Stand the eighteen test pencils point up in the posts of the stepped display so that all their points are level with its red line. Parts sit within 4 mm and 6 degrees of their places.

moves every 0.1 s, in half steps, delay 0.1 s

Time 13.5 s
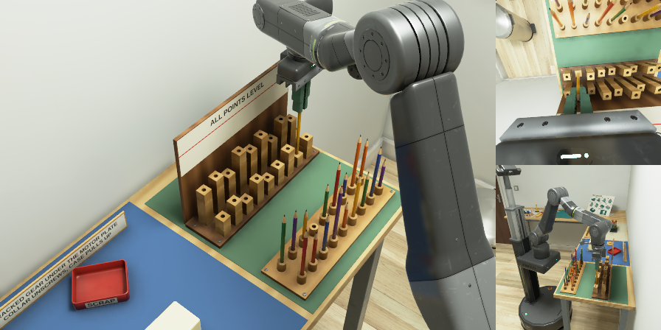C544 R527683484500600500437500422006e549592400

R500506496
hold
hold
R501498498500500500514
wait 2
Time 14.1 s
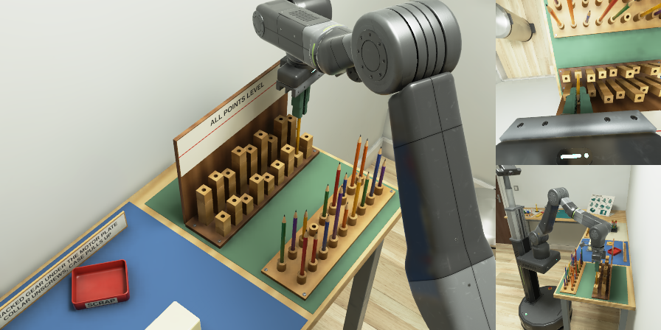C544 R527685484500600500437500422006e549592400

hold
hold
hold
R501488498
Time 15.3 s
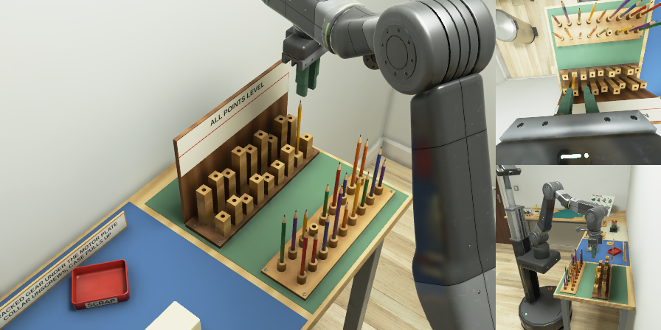C544 R530664474500600500437500422020e554583387

R524490400
R525498399
R525504399
R524514400
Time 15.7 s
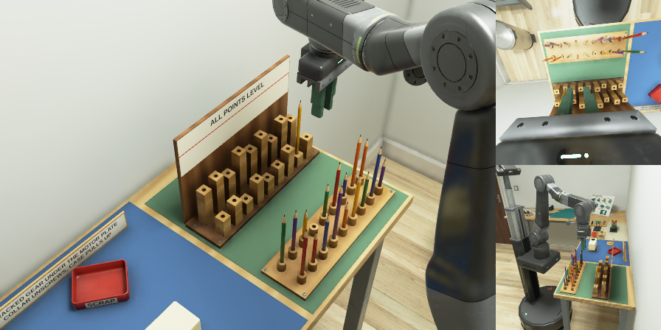C544 R535661453500600500437500422020e561574369

R525524403
R522536413
R518550426
R512566448
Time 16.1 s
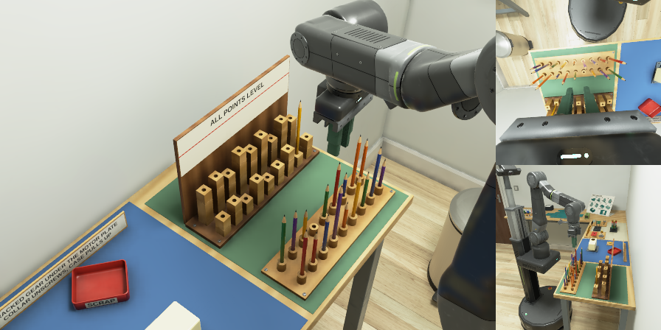C544 R540667433500600500437500422020e569570353

R506578474
R501574494
R500558500
R501538498
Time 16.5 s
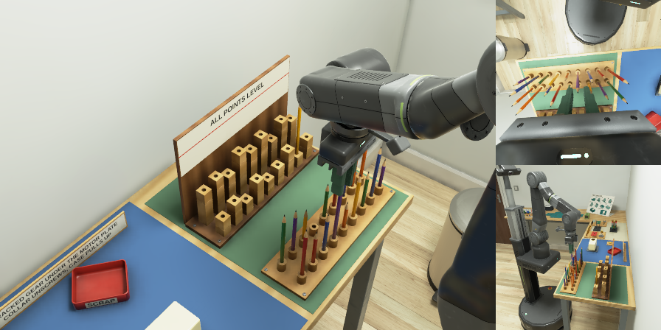C544 R542682426500600500437500422020e568570354

R501520498
R500510500
hold
hold
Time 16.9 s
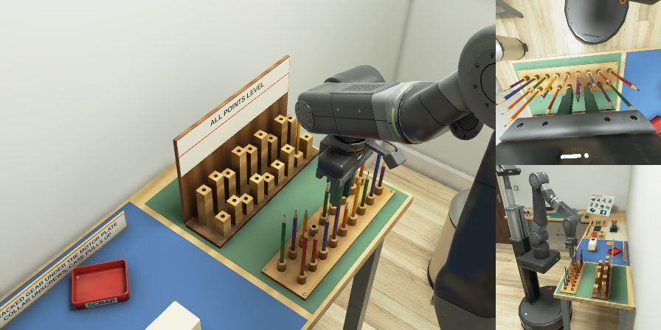C544 R542688426500600500437500422020e565571358

R501498498
hold
R501498498500500500480
hold
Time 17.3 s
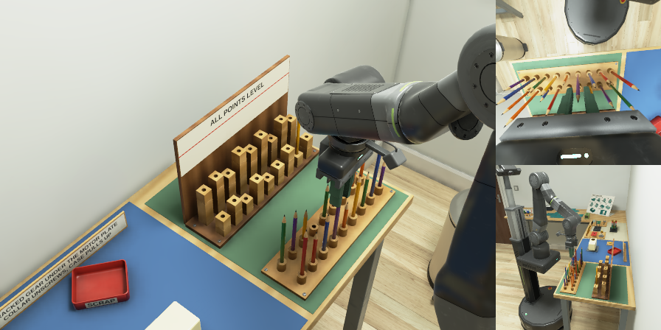C544 R542688426500600500437500422020e565571358

R500500500
hold
hold
hold
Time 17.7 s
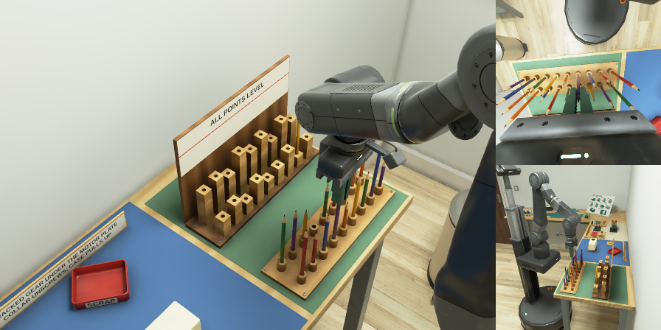C544 R542688426500600500437500422006e565571358

R501488498
R501468498
R498444499
R497420501
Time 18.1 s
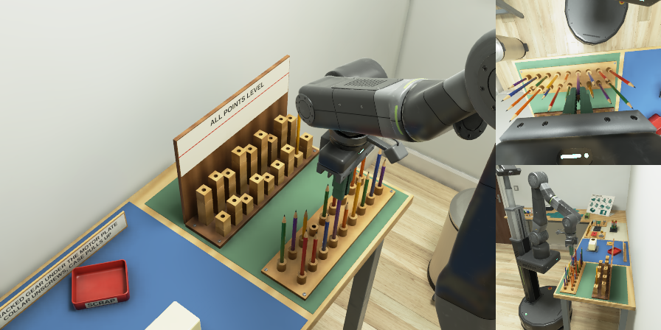C544 R542684426500600500437500422006e567571356

R486414506
R464422518
R440442531
R424466541
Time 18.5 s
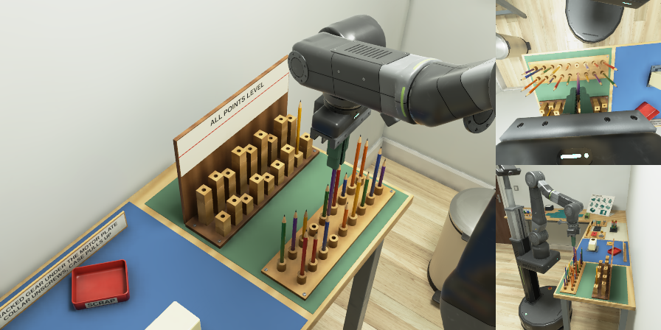C544 R536666429500600500437500422006e570570350

R416486544
R414498545
R414508545
R414518545
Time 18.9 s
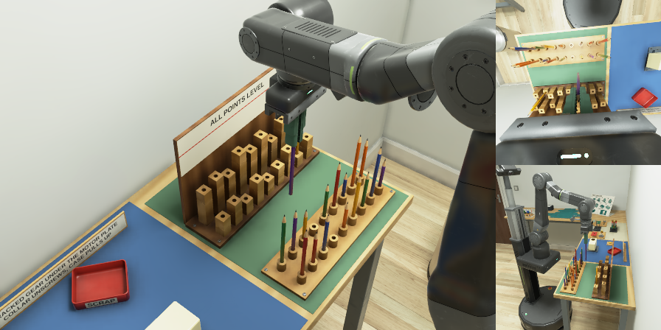C544 R518664438500600499437500422006e560572360

R420530541
R428538538
R447542527
R473538514
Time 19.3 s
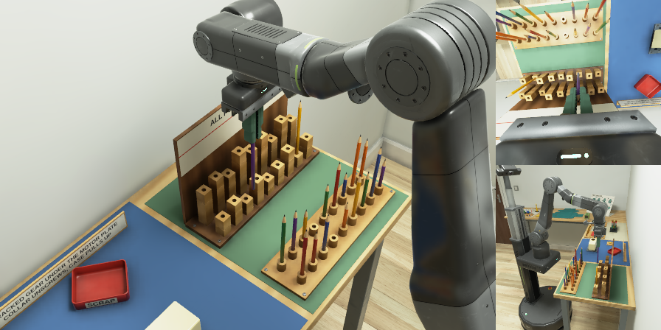C544 R501671447500600499437500422006e547579372

R494528504
R501518498
R501510498
R501502498
